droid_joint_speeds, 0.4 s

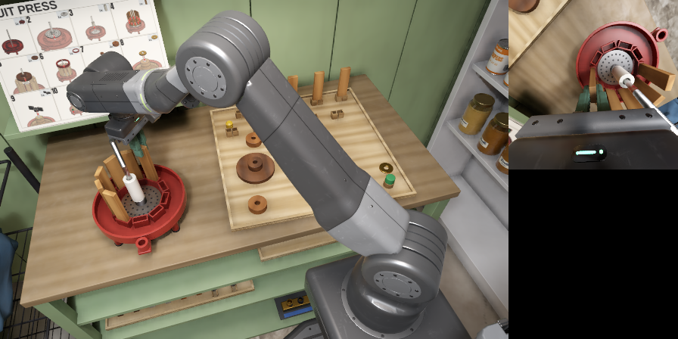R joints -47 53 53 0 73 -5, 546 433 187, 0 0 -100, -80 61 0, 11. Torso joints 544. Base. Camera -163 300 833, 64 -14 -75, -27 -96 -5

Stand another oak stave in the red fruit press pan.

[0.00, 0.03, 0.02, 0.00, -0.05, 0.00, 1.00, 0.000, 0.000, 0.000, 0.000]
